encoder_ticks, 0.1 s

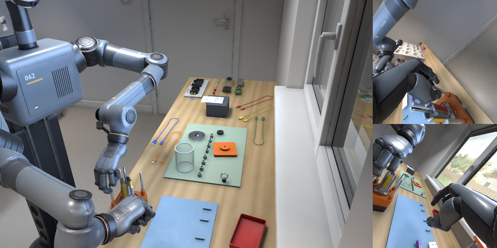R joints 64 35 -29 30 117 -87 -87, 694 -183 178, 4 49 -87, 8 86 50, 18, tips 17 23 123, 26 70 125, 6 44 75, -13 40 67. L joints 71 41 -78 111 67 -45 13, 493 -110 152, 3 -3 -100, -26 97 -3, 17, tips 16 -30 123, 25 -63 125, 6 -63 125, -13 -41 66. Torso joints 681. Base. Camera 1133 -595 797, -50 71 -49, 83 56 -3
2781,2441,1717,2395,3382,1063,1059,18,17,23,123,26,70,125,6,44,75,-13,40,67,2856,2511,1160,3309,2814,1539,2197,17,16,-30,123,25,-63,125,6,-63,125,-13,-41,66,681,0,0,2048

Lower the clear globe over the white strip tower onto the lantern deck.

2780,2442,1716,2398,3383,1064,1061,18,17,23,123,26,70,125,6,44,76,-13,40,67,2868,2520,1173,3320,2832,1527,2197,17,16,-30,124,25,-63,125,6,-64,125,-13,-41,67,681,0,0,2048
